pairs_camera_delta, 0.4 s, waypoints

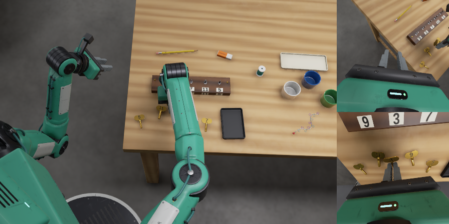R 15 -8 1278, -3 55 83, 100 -4 7, 5. L -225 -170 1226, 49 -7 87, 63 72 -30, 25. Camera 1212, 1 -40 -92

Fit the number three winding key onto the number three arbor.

R: position x=+20 y=-49 z=+19 rotation rx=+14.4 ry=-2.9 rz=-7.0 grip=-5 | L: position x=+0 y=+0 z=+0 rotation rx=+0.1 ry=+0.0 rz=+0.0
